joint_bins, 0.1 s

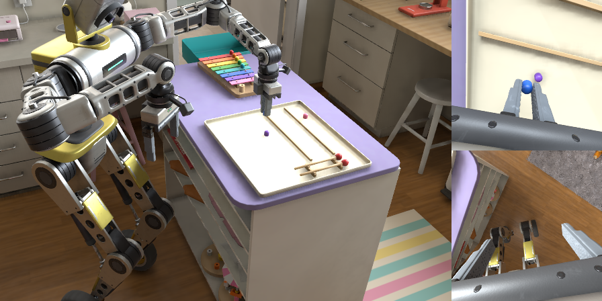R joints 111 50 -91 118 -71 97 -111, 363 -176 1018, 0 0 -100, 0 -100 0, 110. L joints 104 59 -116 92 -84 75 79, 468 344 866, 1 0 -100, 75 -67 1, 17. Torso joints 358. Base. Camera 902 -1056 1719, -31 76 -58, 92 40 2

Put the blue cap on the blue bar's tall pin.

128 128 128 128 128 128 128 255 132 145 126 132 124 132 116 0 128 128 128 128
